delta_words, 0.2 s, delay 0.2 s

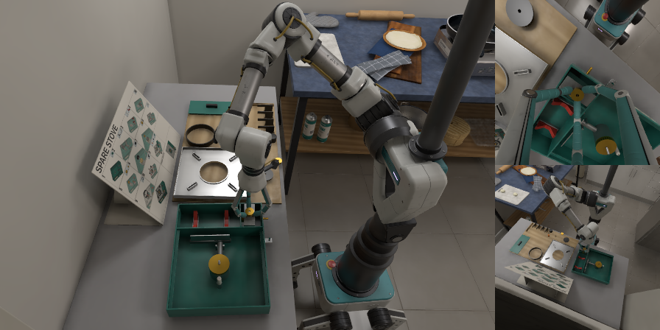R 38 878 586, 0 100 0, 12 0 -99, 23, tips 0 -18 199, 16 8 199, -16 9 200. Base. Camera 963, 3 75 66, 100 -4 0

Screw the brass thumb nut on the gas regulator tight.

R right 0 cw 4 open 7t500496500i503503500m497502500 B500500500
